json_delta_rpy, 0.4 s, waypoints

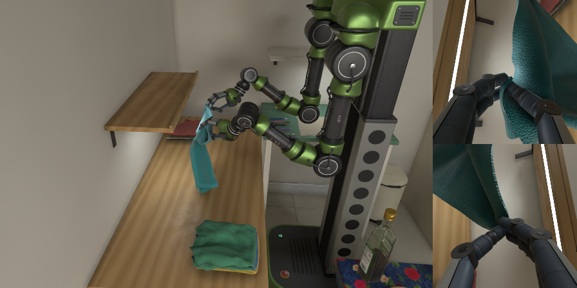R 552 -112 294, 85 49 -21, 24 0 97, 0, tips 0 -5 146, 12 0 147, -12 8 148. L 554 105 293, 83 -51 -21, -24 0 -97, 0, tips 0 7 145, 12 -4 146, -12 -5 147. Base. Camera 398 1243 891, 8 -86 -51, -100 -9 -1

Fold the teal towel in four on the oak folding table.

{"right": {"position": {"x": -0.7, "y": 0.6, "z": 43.9}, "thumb": {"thumb_x": 0.0, "thumb_y": 13.1, "thumb_z": -6.6}, "index": {"index_x": 0.0, "index_y": -8.4, "index_z": -4.3}, "middle": {"middle_x": 0.0, "middle_y": -13.2, "middle_z": -5.4}}, "left": {"position": {"x": -0.9, "y": 0.5, "z": 43.8}, "thumb": {"thumb_x": 0.0, "thumb_y": -24.6, "thumb_z": -14.4}, "index": {"index_x": 0.0, "index_y": 18.0, "index_z": -9.5}, "middle": {"middle_x": 0.0, "middle_y": 20.9, "middle_z": -11.1}}}
